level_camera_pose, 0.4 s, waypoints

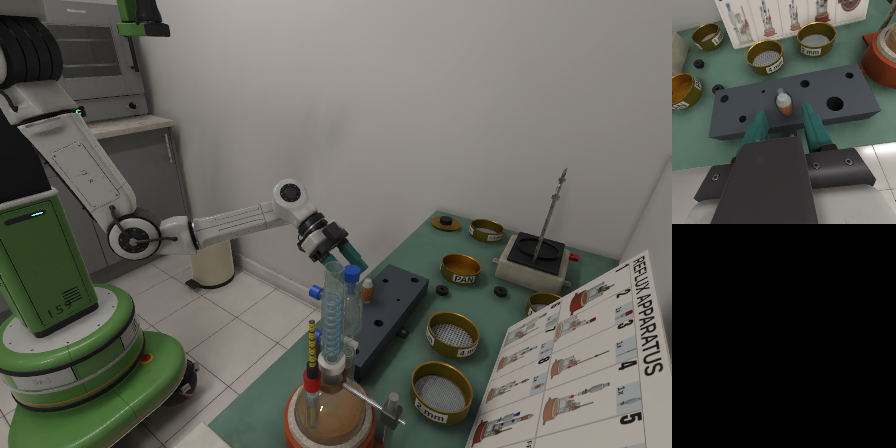R 49 451 622, 67 58 -47, -58 0 -82, 50. Base. Camera 553, 1 47 88, 100 -2 0
R512613406567558453442500418050 B500500500

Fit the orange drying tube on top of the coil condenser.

R519619400567557453442500418050
